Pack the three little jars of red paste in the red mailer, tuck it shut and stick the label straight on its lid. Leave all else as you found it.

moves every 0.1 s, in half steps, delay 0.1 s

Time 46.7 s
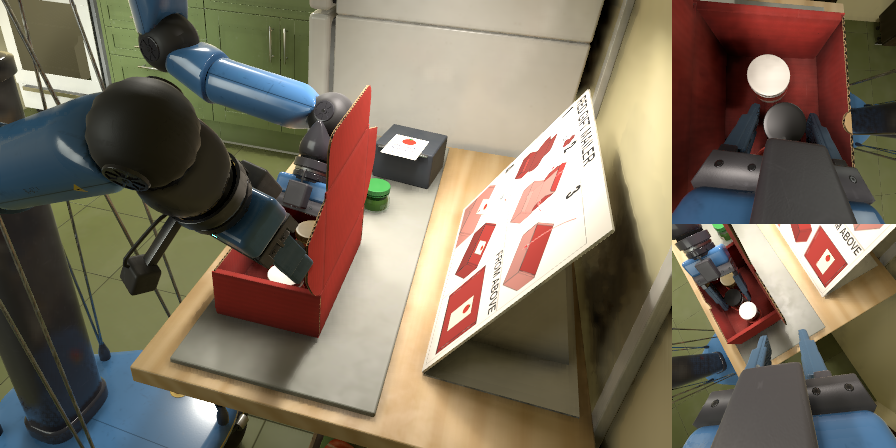C533 R490584367536581546578500438041e403561378 L485625416474581447410500544067e431563485

L504472509
L509444518499498497497
L511434531501490485500
L515434544502480470500
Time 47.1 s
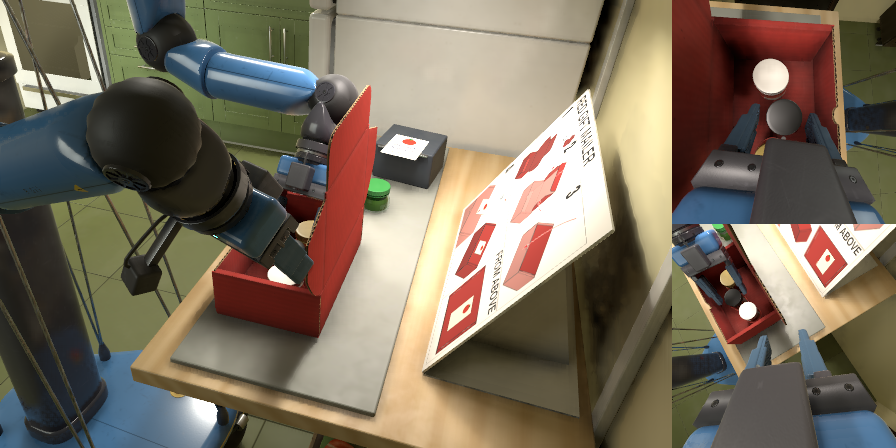C533 R490584367536581546578500438041e403561378 L487615420480582447409504541067e427563487

L520436560502468454500
L525438578500460448491
L531442595501460464500
L538446604502462488495
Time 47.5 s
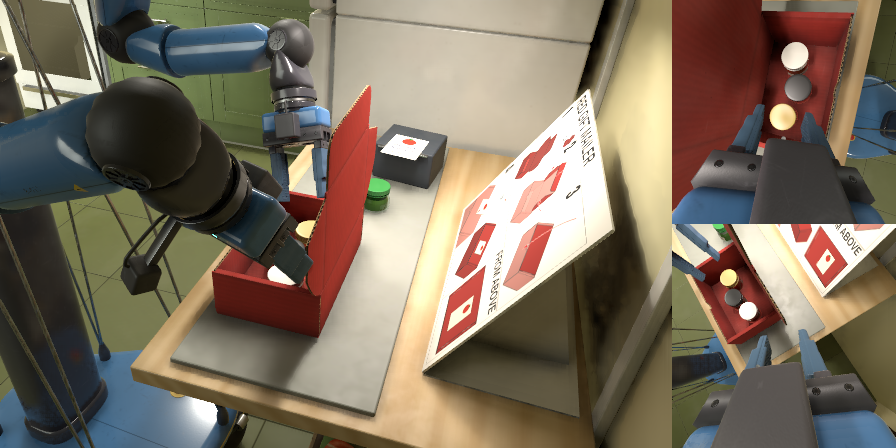C533 R489584367537581546578500438041e403561378 L493601437521583448407533516055e406562496

L546454603500468509500
L552460595498474521494
L566458573490480531500
L576454549484486535497
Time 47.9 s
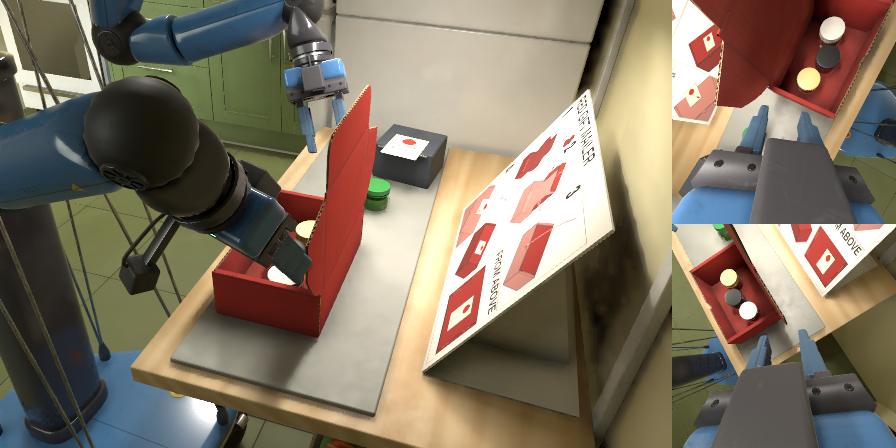C533 R490584367537581546578500438041e403561378 L504591457520584449402520495044e416563491

L571458528483490532500
L557466512486494527500
L530480502493498514500
L509492500
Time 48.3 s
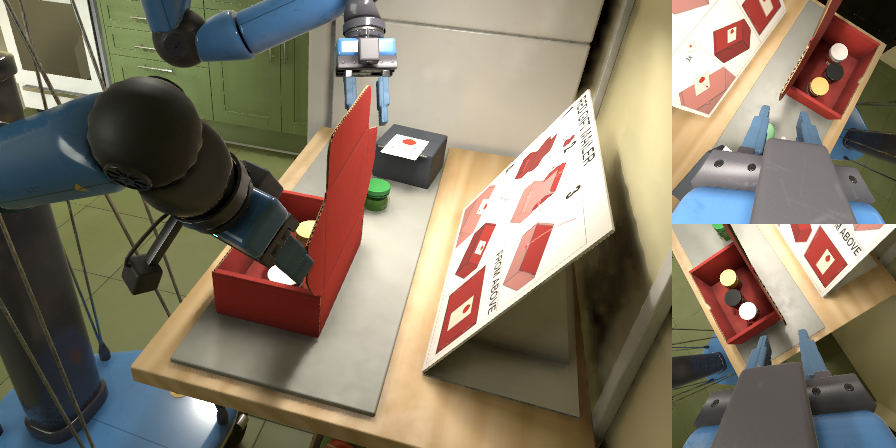C533 R490584367536581546578500438041e403561378 L516584461506581442401500489041e437562492

L498498499500500500500
hold
L500500500
hold
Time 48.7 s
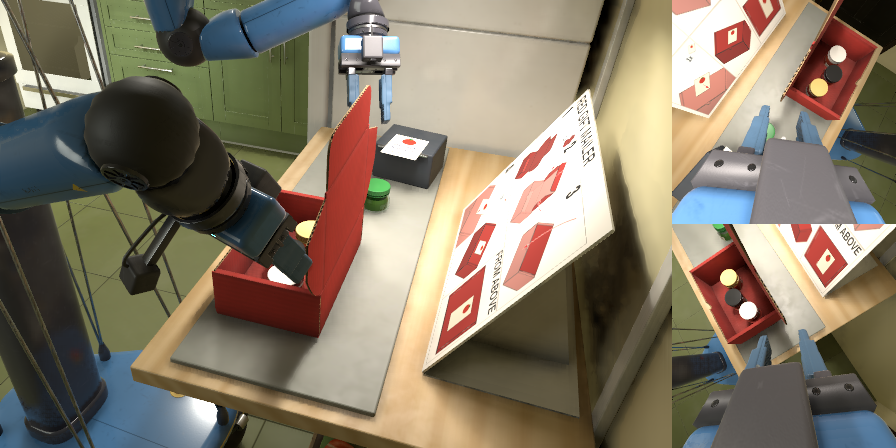C533 R489584367537581546578500438041e403561378 L516584460506581442401500489041e437562492

hold
L503500499
hold
L500500500
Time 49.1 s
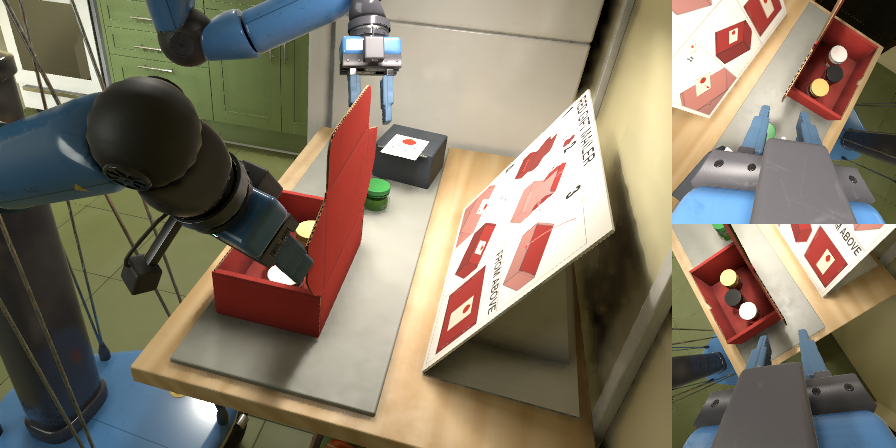C533 R490584367536581546578500438041e403561378 L517584460506581442401500489041e437562492

hold
hold
R510512512500498500500 L500510487
R518524525 L500522470
R524528533 L500530462
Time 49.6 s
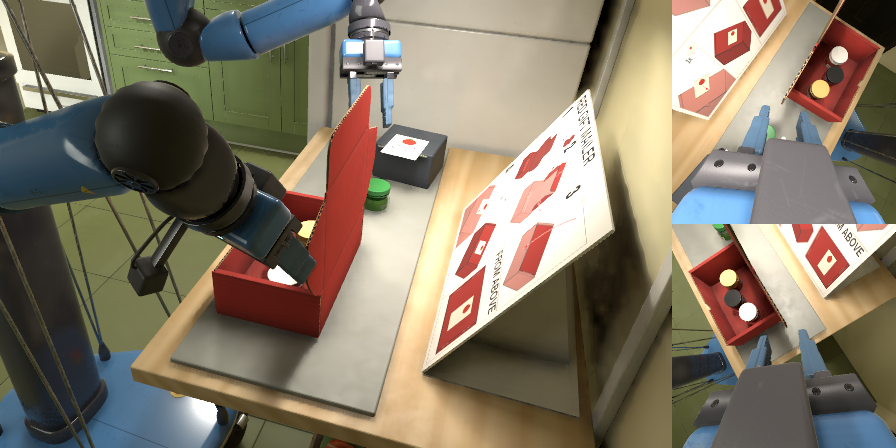C533 R492587369536581546579500439041e403561379 L517587457506581442401500490041e436562491

R519528537 L496530460
R504522536 L484522467
R488514532 L473512479
R485506519 L480504492
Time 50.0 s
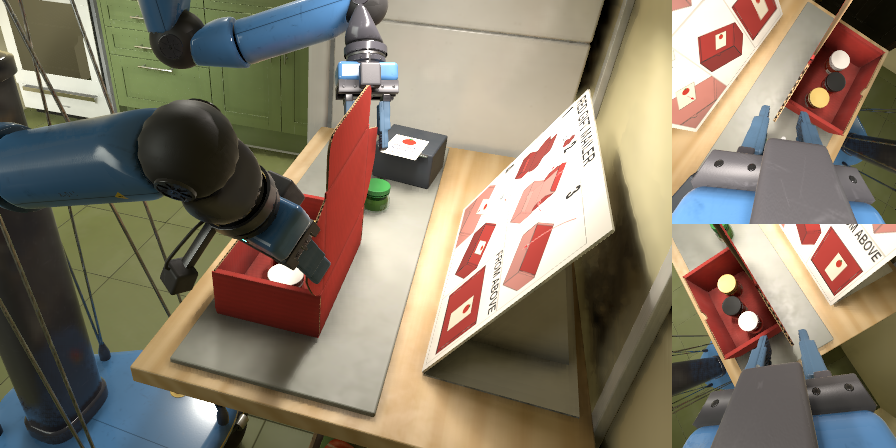C533 R493592377536581546579500439041e401562382 L514592450506581442401500489041e432563490

L492500498
hold
R503500499502500501460 L501500498500500500460
hold
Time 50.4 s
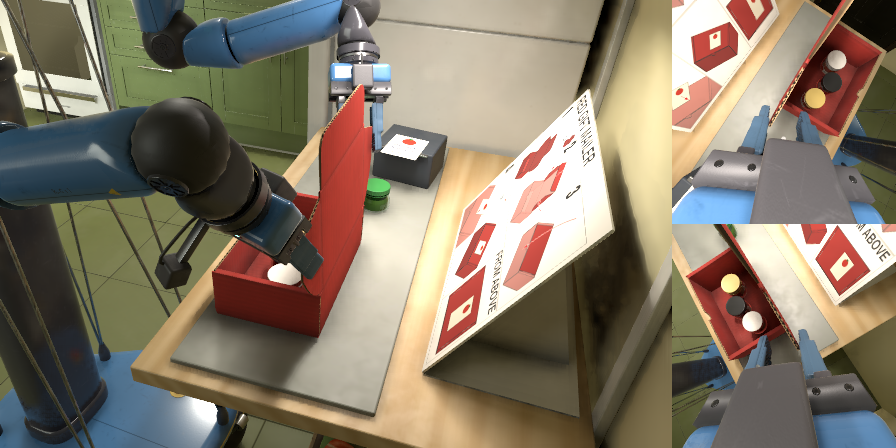C533 R492592378536581547579500439041e400562382 L513592450507581442401500489041e431563490

hold
hold
hold
hold
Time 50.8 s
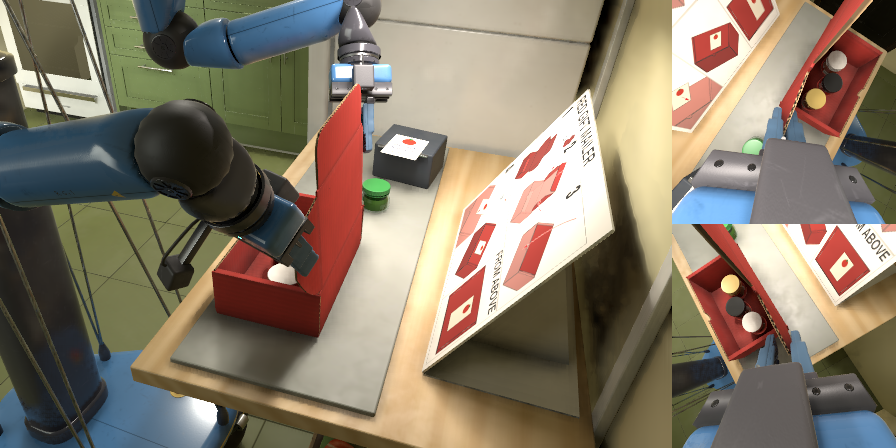C533 R493592378536581547579500439008e400562382 L513592449507581442401501490007e431563490

hold
hold
hold
hold
R496500503500512500500 L496500500500488500500
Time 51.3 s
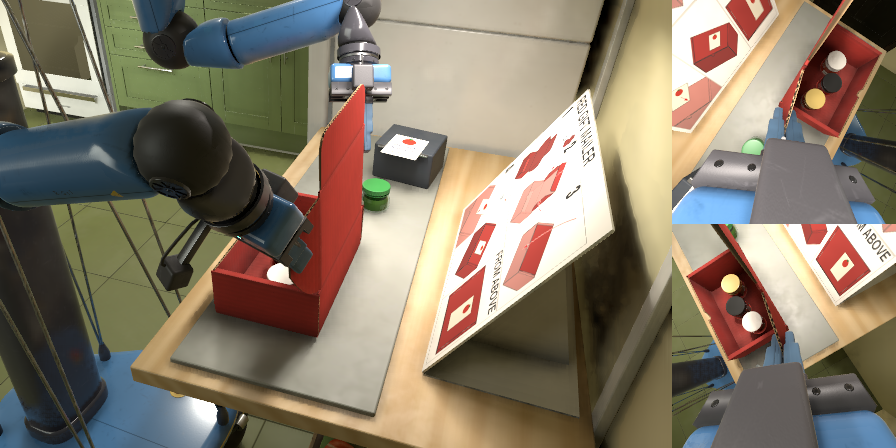C533 R492592378536581547579500439006e400562382 L513592449506581442401500490006e431563490

R492500507500526500500 L489500499500474500500
R486500513500544500500 L481500497500456500500
R484500521500558500500 L477500492500442500500
R484500526498568499500 L475500487500434500500
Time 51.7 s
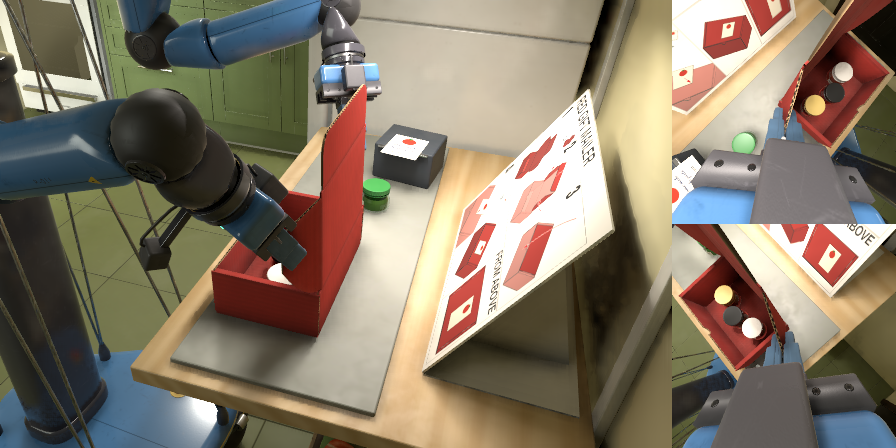C533 R490592380548581534557501418006e389563387 L509592449524581446409500459006e419564491

R487500529498570499500 L474500484500430500500
R491500529499568497500 L476500481499432497500
R494502529500564496500 L479502480497436496500
R495504527500558491500 L482504479495442493500
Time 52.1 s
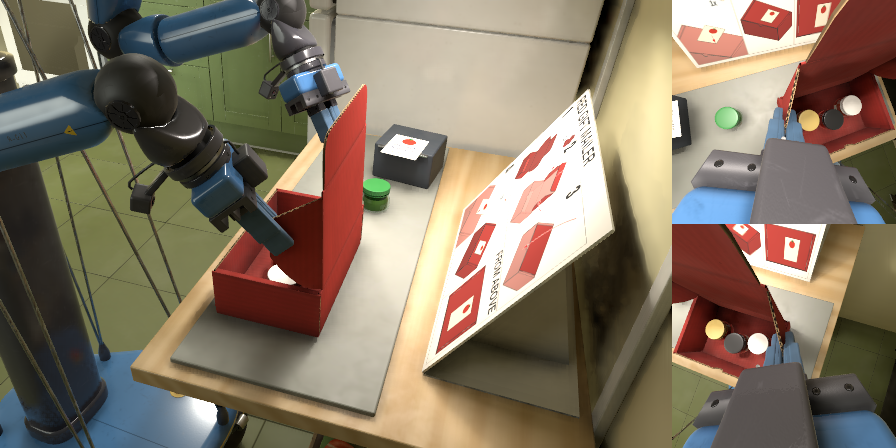C533 R487592386560580504508499400006e375563390 L504592445549580466441501419006e405562498

R494506524499554488500 L481506481493446487500
R492510523499546481500 L479510484491454482500
R490514519498538474500 L479514489489464478500
R486518513497526471500 L479518493487476473500
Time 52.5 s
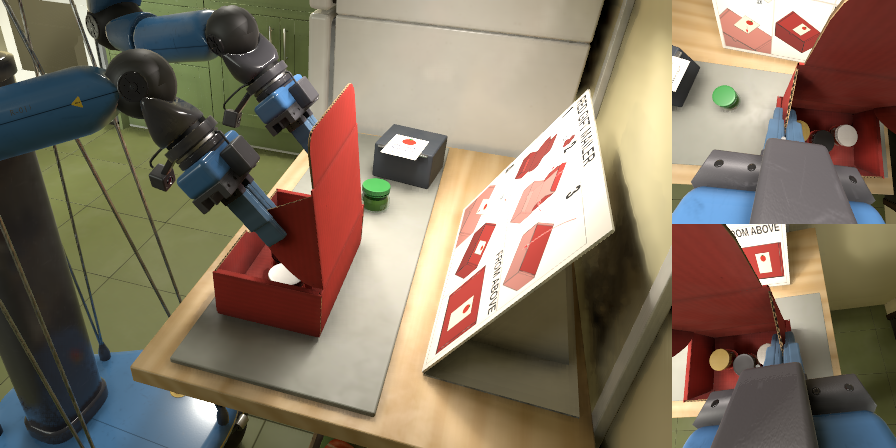C533 R485594391569570480472500404006e368562386 L500594442569570481474500403006e402560508

R484520510494512468500 L480522499489488469500
R484524505493504467500 L480524503490498468500
R483526502492498469500 L484526505493504467500
R485526499489494469500 L486526506494506468500
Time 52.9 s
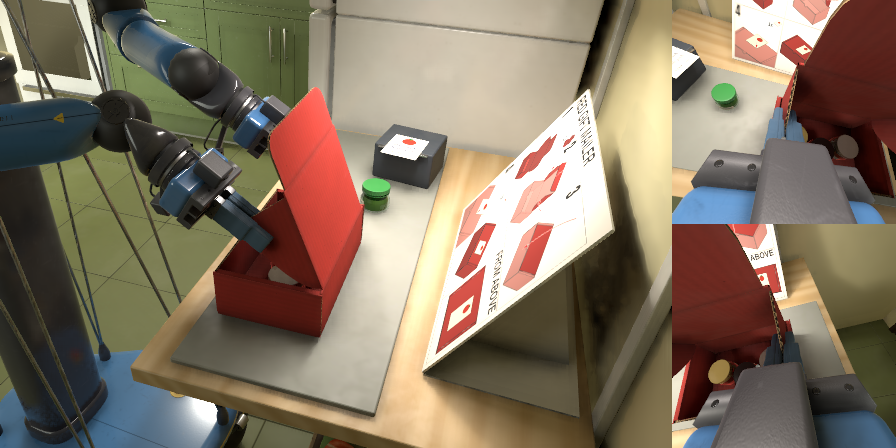C533 R482598393583548473468503405006e359560380 L496598443585548479478498403006e400557519

R488524498489494474500 L488526505495508470500
R492520498490496481500 L491522504498506478500
R496514500493496487516 L495516502500504487500
L497510501501504494500
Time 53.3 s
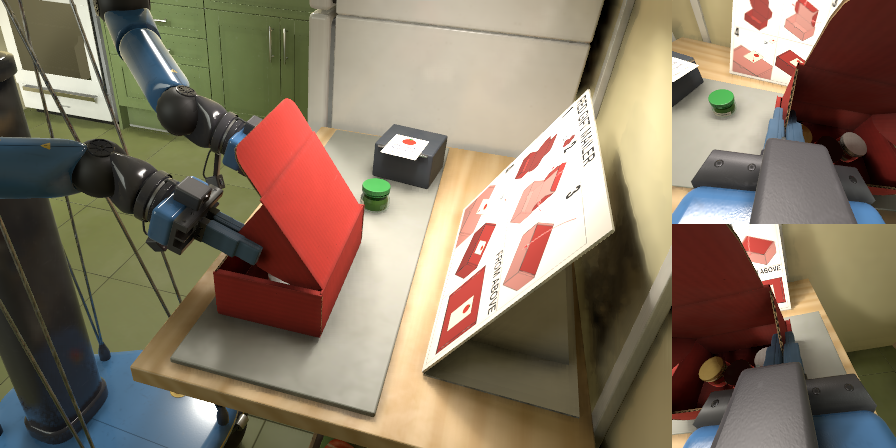C533 R479602393592531474473500404006e357559377 L494602443592531474473499404006e401556522

R499504497500500500500
hold
hold
hold
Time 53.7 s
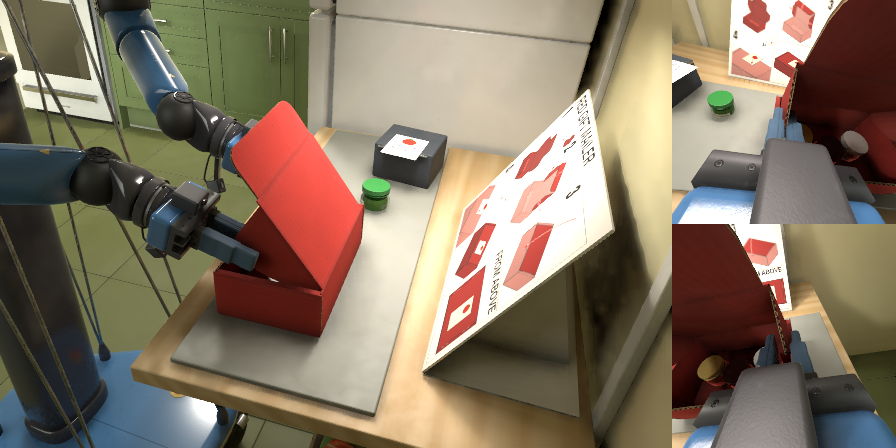C533 R479603393592531474473500404022e357559377 L494602443592530473472500404006e400556522

hold
hold
R487498504500498500500
R469498508500494500500
R453500512500490500500
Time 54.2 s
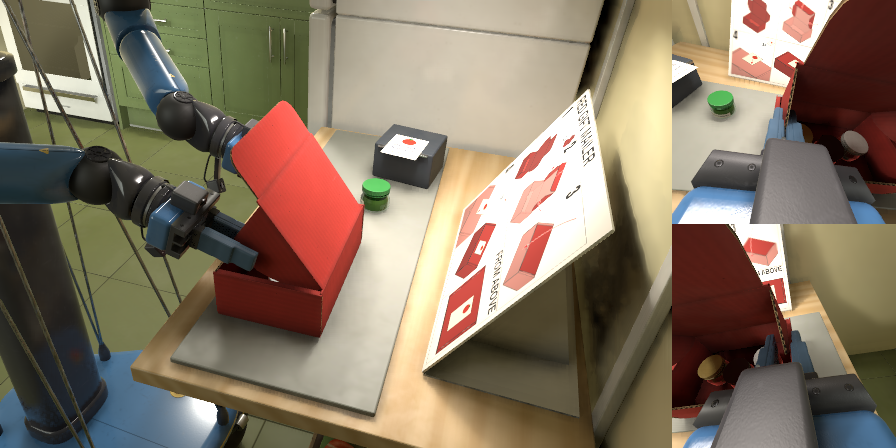C533 R477602394592531475474500403022e354557375 L494602443592530473472500404006e400556522

R447494515499486502503
R459466519493480505500
R475438521486474509507
R484424526482472509500
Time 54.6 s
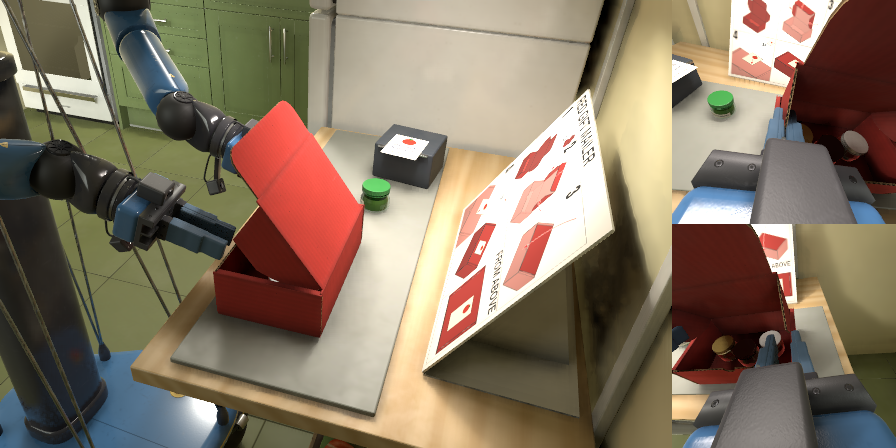C533 R467597398593533486487496401022e345552368 L494602443592530473472500404006e400556522

R488420528478470507511
R492420532477470506500
R498420535473470504505
R510422541468470506500
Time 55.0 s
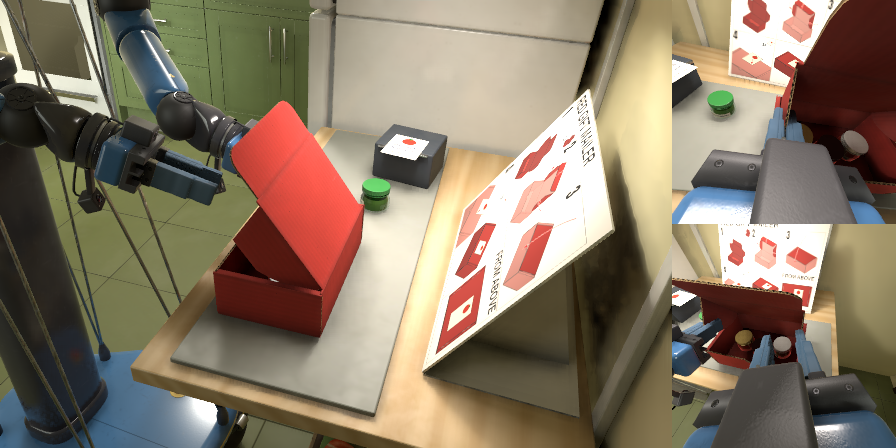C533 R465579405593537501510479403038e340549366 L494602443592530473472500404006e400556522

R525426547461472505504
R546436551458472507500
R560446549455472513504
R565456541452470518500
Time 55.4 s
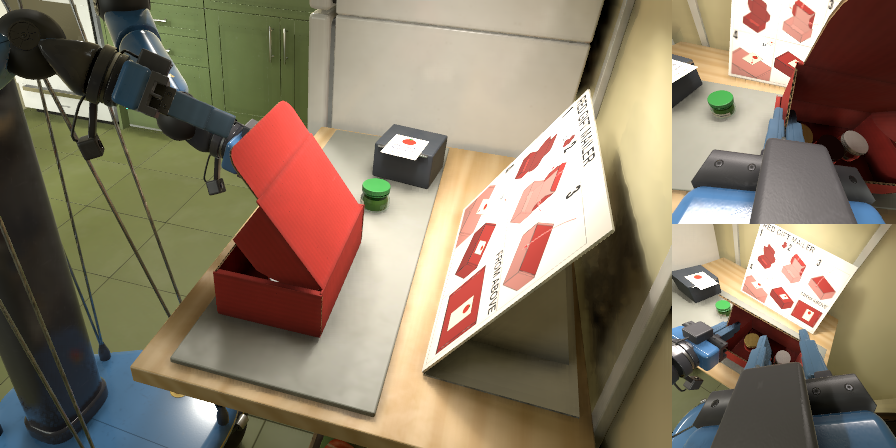C533 R472564415589545509531454417046e355558374 L493602443592530474472500404006e400556522

R559468529451466524505
R544482503453460530500
R525492477456456536503
R513502466464456535500
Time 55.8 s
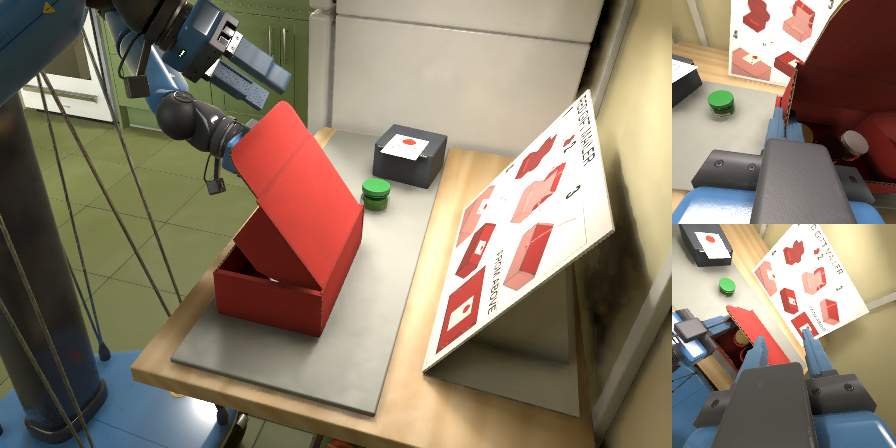C533 R484558418575565513562439450054e380563388 L494602444591530473472500404006e400556523

R510512469472462528500
R516526483484478517500
R522532498494492508500
R514522503
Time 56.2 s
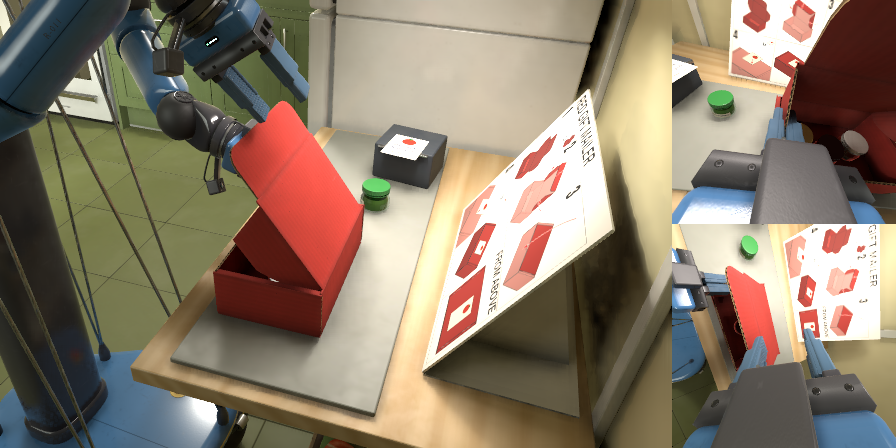C533 R487562414559579516580445477054e391563391 L493602444592530473472500404006e400556523

hold
hold
hold
R482516504
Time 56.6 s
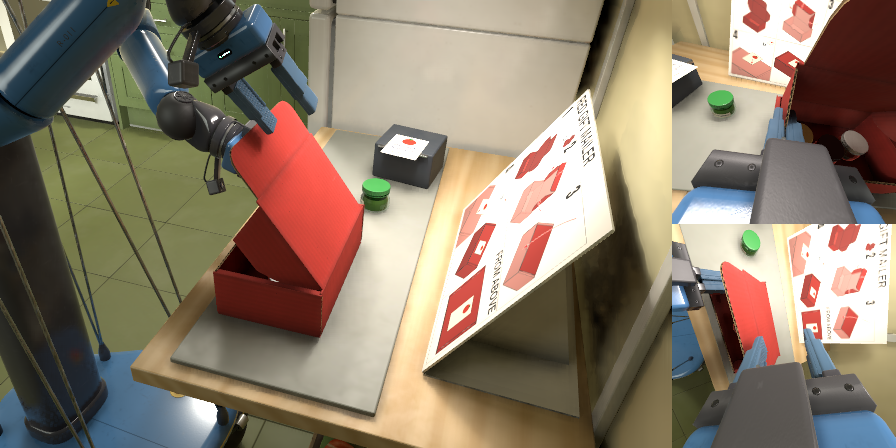C533 R488564414558580516581446477054e391563391 L493602444592530473472500404006e400556522

R466532509501502498500
R464536508
R474538507
R485542503
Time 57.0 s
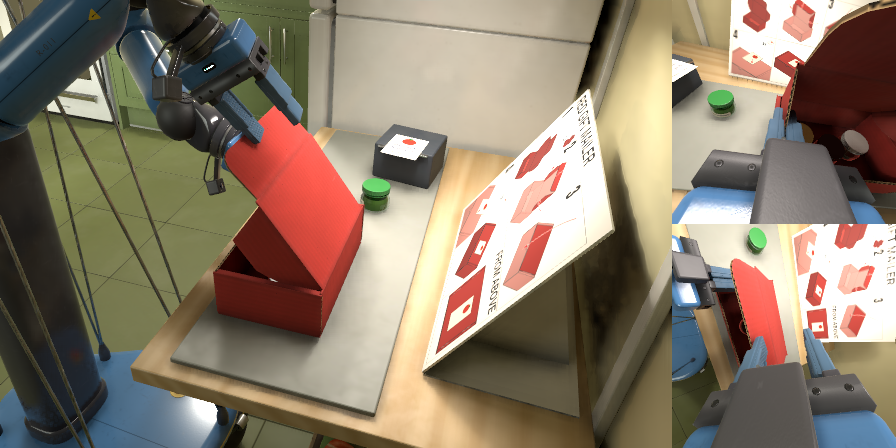C533 R482570416559579515580445476053e380563388 L493603444592530473472500404006e400556522

R493546501
R501548498
R508546497
R505540498
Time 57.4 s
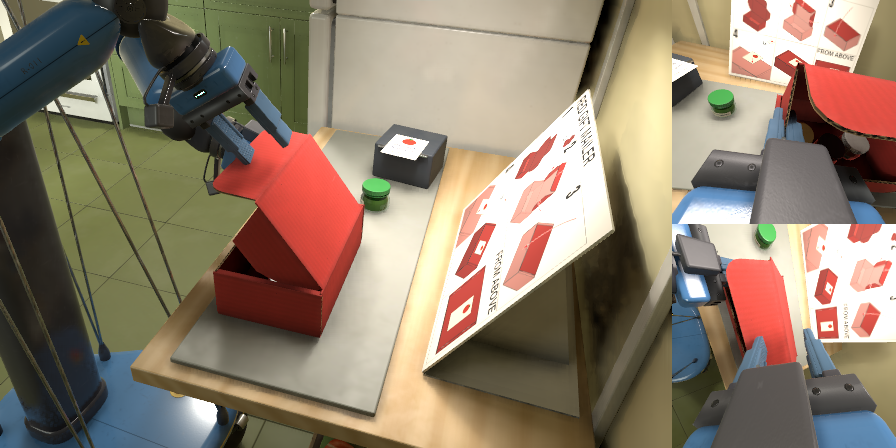C533 R480579416559580516580445476054e375563387 L493603444591531474472500404006e400556522

R501534498 L501500498500500500514
R498524499
hold
hold
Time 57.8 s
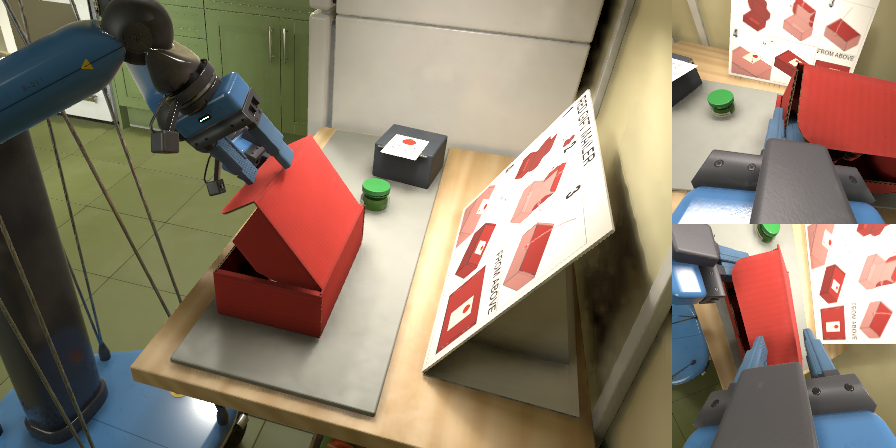C533 R481584416559579515580445476054e373563386 L494602443591531473472500404016e400556522

L497500501
L481500506500504500500
L461500514500508500500
L443500518500512500500
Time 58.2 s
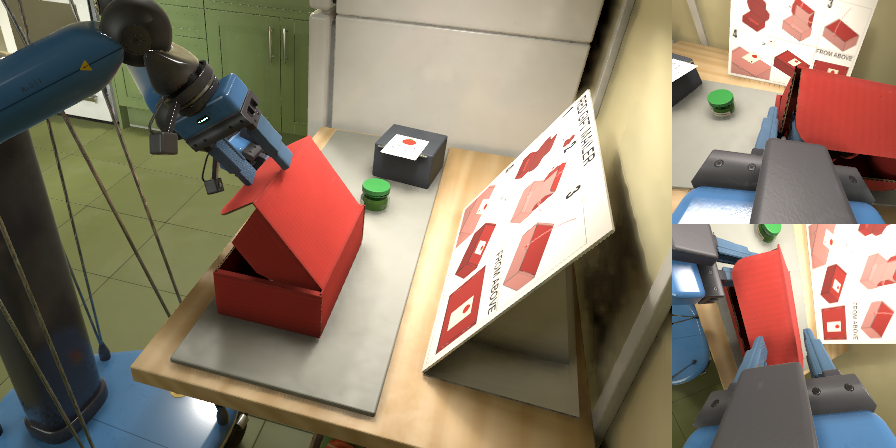C533 R480584416559579516580445476054e373563386 L490602444591531472470500405020e400554527

R501504498 L439500522504512502503
R503514499 L466502543517504511500
R503528499 L500504561531496518500
R504532497 L514504564535492519500
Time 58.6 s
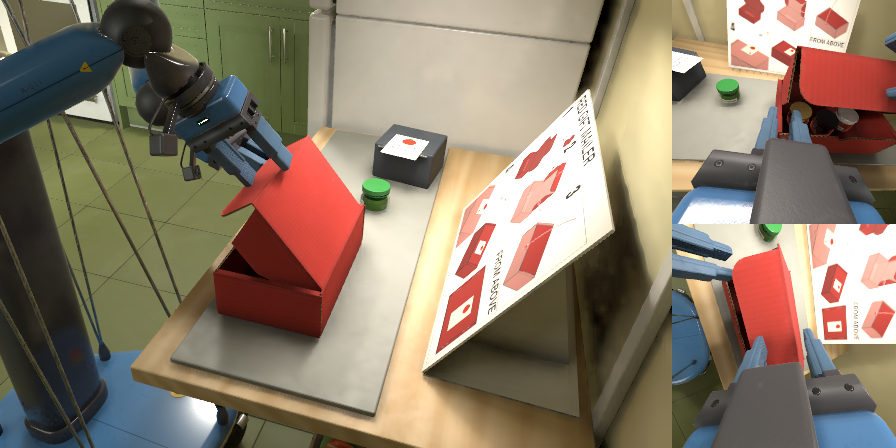C533 R480586416559579515580445476054e372563386 L481603452587539470465506406020e396548536

R505532498 L519504559535490519500
R504538497 L529504556535490519500
R503542499 L544506554537490519500
R500544500 L568508556546488520500
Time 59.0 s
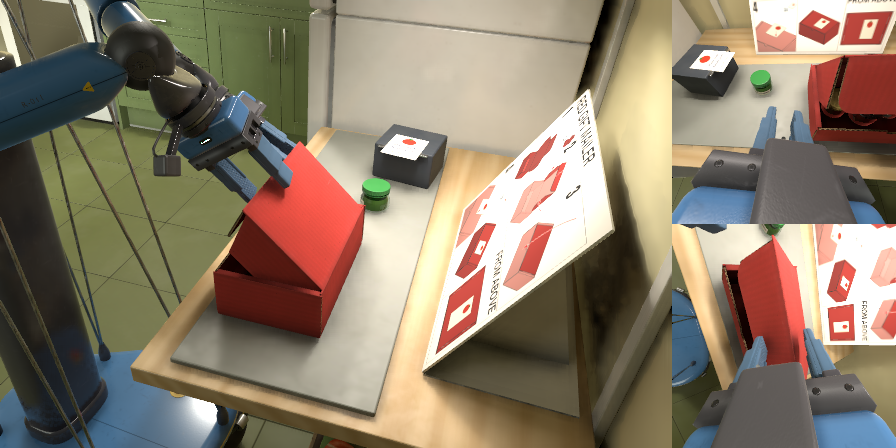C533 R480594416559580516580445476054e370563386 L487604466582556490470527409023e384549524

R498540499 L589508553556486518497
R498538499 L605510550564482515500
R500534500 L613508548569480511500
R497530501 L608506539568480508500
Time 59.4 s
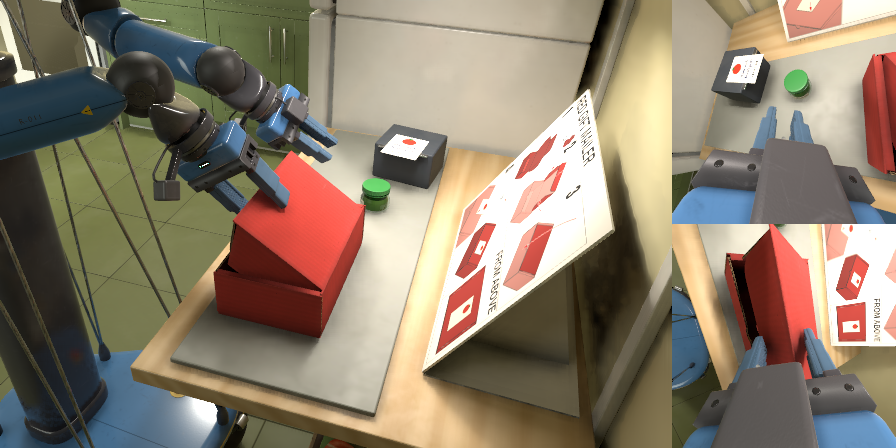C533 R479601417559579515580445476055e368562385 L507606477574562525475561425021e400561503

R492526503501500503509 L595502529564482507500
R471516508 L572498517551486502500
R452508513 L549496510534490500500
R458516512 L523496503518494500500
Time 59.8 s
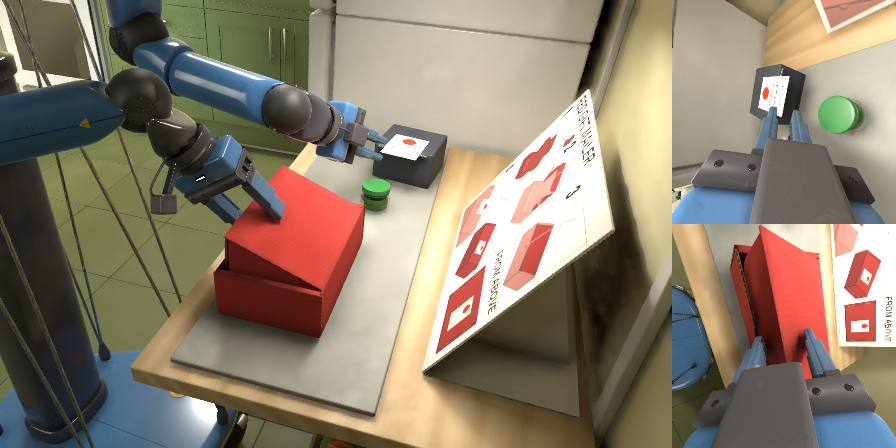C533 R475605418559579516580445476055e364561382 L526606483567547558479586453020e421564490

R476528508 L503496499507498499500
R487536504
R495534502500500500500
R497528501
